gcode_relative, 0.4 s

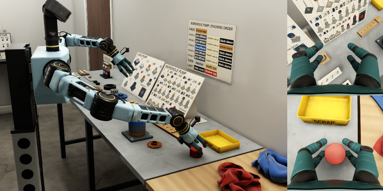R 674 -352 43, 60 21 -77, 34 -94 0, 36, tips 19 -27 131, 19 25 131, -19 34 132, -19 -34 132. L 480 323 241, 61 -22 -76, -35 -94 0, 59, tips 19 38 131, 19 -37 131, -19 -41 131, -19 42 131. Base. Camera 151 -1603 708, 20 93 -30, 98 -21 0

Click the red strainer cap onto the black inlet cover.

T1 G91 G1 X-0.1 Y0.4 Z4.8 A0.0 B0.0 C0.0 S39.7
T1 M100 (middle) 0.0 -7.1 -1.2
T1 M100 (ring) 0.0 7.1 -1.1
T2 G91 G1 X0.0 Y0.0 Z0.0 A0.0 B0.0 C0.0 S59.7
